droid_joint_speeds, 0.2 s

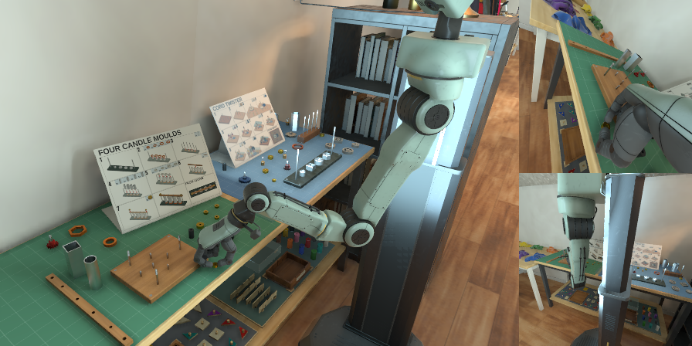R joints 48 15 104 -1 -82 2, 483 -420 13, 1 0 -100, 65 -76 1, 3, tips 22 39 128, 24 71 130, 8 52 79, -13 49 71. Torso joints 631. Base. Camera 1165 164 821, -74 -47 -47, -55 83 3

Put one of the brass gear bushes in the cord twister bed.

[-0.12, 0.21, -0.06, -0.33, -0.17, 0.47, 1.00, 0.000, 0.000, 0.000, 0.000, 0.000, 0.000, 0.000, 0.002, -0.005, 0.000, 0.006, -0.007, 0.000, 0.000, 0.000, 0.00]
